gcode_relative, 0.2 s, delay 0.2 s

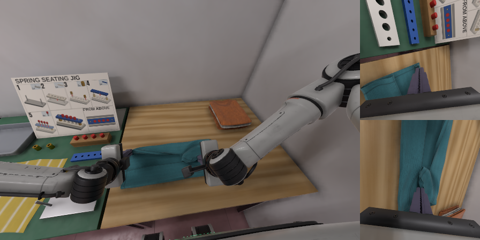R 377 -127 799, 50 0 -87, 87 0 50, 2. L 443 185 799, 71 0 -71, 71 0 71, 3. Base. Head -7 46. Camera 150 -10 1283, 69 -8 -72, -12 -99 0

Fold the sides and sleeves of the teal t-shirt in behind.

T1 G91 G1 X-2.1 Y0.1 Z-1.8 A0.0 B0.0 C0.0 S0.9
T2 G91 G1 X-2.0 Y0.0 Z-3.5 A0.0 B0.0 C0.0 S1.8
